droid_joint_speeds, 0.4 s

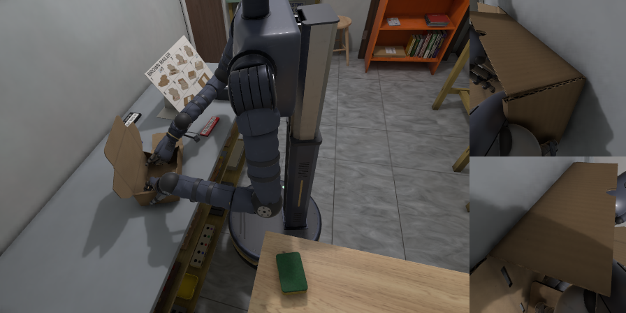R joints 24 25 -64 94 6 -29 -39, 515 5 786, 81 -2 -58, -4 99 -9, 0, tips 13 30 123, 21 46 124, 4 43 122, -12 47 122, -28 88 110. L joints -7 18 -10 108 32 -53 -94, 481 205 782, 69 26 -68, -12 96 25, 5, tips 14 -39 122, 21 -60 124, 4 -57 124, -12 -55 121, -27 -60 109. Torso joints 745. Base. Camera 55 734 1583, 10 -67 -73, -99 -2 -12

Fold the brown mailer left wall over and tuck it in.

[-0.02, 0.00, 0.01, 0.03, -0.03, -0.02, 0.00, 1.00, 0.002, 0.000, 0.000, 0.000, 0.000, 0.000, 0.000, 0.000, 0.000, 0.000, 0.000, 0.000, 0.000, 0.000, 0.000, -0.12, 0.04, 0.10, 0.17, 0.21, 0.06, 0.07, 1.00, 0.000, 0.000, 0.000, 0.000, 0.000, 0.000, 0.000, 0.000, 0.000, 0.000, 0.000, 0.000, 0.000, 0.000, 0.000, 0.000, 0.000, 0.000, -0.003]
